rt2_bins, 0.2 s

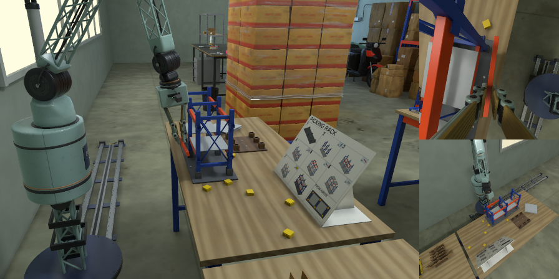R 556 -197 153, 15 0 -99, -99 1 -15, 11. Base. Camera 294 -1469 658, 28 89 -37, 96 -29 1

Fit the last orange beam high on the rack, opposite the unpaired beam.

0 129 145 142 128 133 130 255 128 128 128
